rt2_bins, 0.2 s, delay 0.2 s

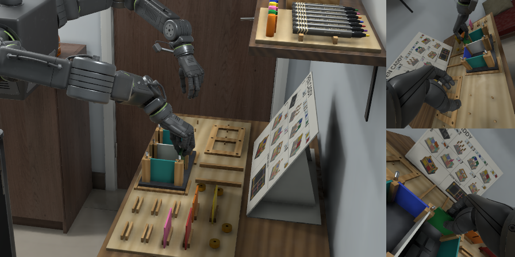R 532 -44 103, 5 -2 -100, 100 -1 5, 0, tips 13 32 104, 20 45 105, 6 45 105, -8 36 48, -18 35 44. L 504 235 161, 0 0 -100, -63 77 0, 32, tips 13 -17 104, 20 -61 105, 5 -62 106, -9 -34 55, -18 -32 50. Base. Camera 726 -1442 868, -11 89 -44, 99 14 4

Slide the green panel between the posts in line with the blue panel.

0 128 128 127 128 129 129 246 128 126 128 128 130 128 128 130 128 128 128 128 128 128 128 128 128 128 128 128 128 153 128 128 128 128 128 128 128 128 128 128 128 128 128 128 128 128 128 128
